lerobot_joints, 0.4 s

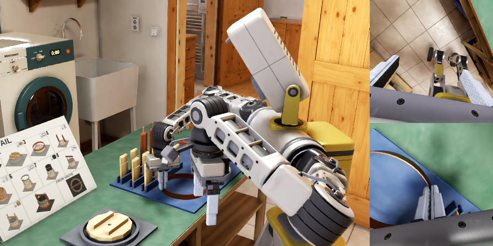R joints 69 81 -85 122 -101 79 -58, 336 -341 884, 0 0 -100, 99 17 0, 2. L joints 117 62 -82 118 -63 111 -118, 329 247 1151, 0 0 -100, 0 -100 0, 110. Torso joints 421. Base. Camera 537 1050 1638, -18 -92 -34, -98 19 2
{"right_j1.pos": 69.1, "right_j2.pos": 80.8, "right_j3.pos": -84.8, "right_j4.pos": 121.7, "right_j5.pos": -101.1, "right_j6.pos": 78.9, "right_j7.pos": -57.9, "right_grip.pos": 2, "left_j1.pos": 117.0, "left_j2.pos": 61.7, "left_j3.pos": -82.4, "left_j4.pos": 118.0, "left_j5.pos": -62.6, "left_j6.pos": 110.6, "left_j7.pos": -117.6, "left_grip.pos": 100, "t1.pos": 421.3, "forward.pos": 0.0, "left.pos": 0.0, "turn_left.pos": 0.0}

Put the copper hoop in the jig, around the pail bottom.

{"right_j1.pos": 76.3, "right_j2.pos": 66.8, "right_j3.pos": -85.8, "right_j4.pos": 110.5, "right_j5.pos": -97.9, "right_j6.pos": 84.3, "right_j7.pos": -14.5, "right_grip.pos": 0, "left_j1.pos": 117.0, "left_j2.pos": 61.7, "left_j3.pos": -82.3, "left_j4.pos": 118.0, "left_j5.pos": -62.5, "left_j6.pos": 110.7, "left_j7.pos": -117.6, "left_grip.pos": 100, "t1.pos": 420.6, "forward.pos": 0.0, "left.pos": 0.0, "turn_left.pos": 0.0}
